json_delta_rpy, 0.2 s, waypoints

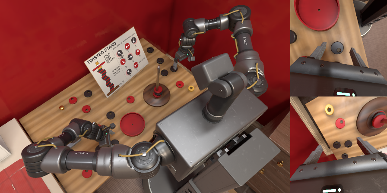R 505 -329 187, 0 0 -100, 0 100 0, 110. L 354 289 76, -15 -38 -91, -93 36 0, 76. Base. Camera -70 351 1210, 42 -29 -86, -57 -82 -1

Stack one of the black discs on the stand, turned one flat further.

{"right": {"position": {"x": 0.1, "y": -0.1, "z": -0.2}}, "left": {"position": {"x": -0.3, "y": 0.7, "z": -5.8}, "rotation": {"roll": 0.0, "pitch": 0.1, "yaw": 0.3}}, "base": {"forward": 0.1, "left": 0.0, "turn_left": 0.0}}
